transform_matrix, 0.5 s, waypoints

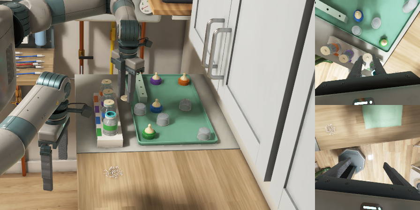R 375 -281 183, 0 0 -100, 0 -100 0, 128. L 480 242 143, 0 1 -100, 78 -63 0, 37. Base. Camera 715 -1343 1052, -6 86 -51, 99 12 8
right matrix: 1.000 -0.001 -0.003 0.375 -0.001 -1.000 0.000 -0.281 -0.003 0.000 -1.000 0.183; gripper: 0.128
left matrix: 0.627 0.779 0.003 0.480 0.779 -0.627 0.006 0.242 0.007 -0.001 -1.000 0.143; gripper: 0.037
base: 0.000 0.000 0.000

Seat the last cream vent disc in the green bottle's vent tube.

right matrix: 1.000 -0.001 -0.002 0.375 -0.001 -1.000 0.001 -0.281 -0.002 -0.001 -1.000 0.183
left matrix: 0.627 0.779 0.001 0.442 0.779 -0.627 -0.005 0.155 -0.003 0.004 -1.000 0.137; gripper: 0.033
